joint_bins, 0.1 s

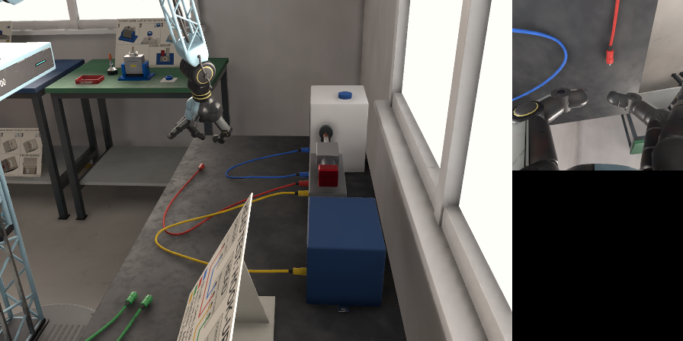R joints -5 60 25 110 -23 7 -125, 593 346 113, -1 33 -94, -97 24 9, 27, tips 0 -26 158, 30 125 157, 0 24 160, -30 124 158. Torso joints 770. Camera 909 -1201 749, -9 90 -43, 100 9 -4

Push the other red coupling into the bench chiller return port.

126 131 124 132 123 118 125 45 128 128 128 128 128 128 128 128 128 128 128 128 128
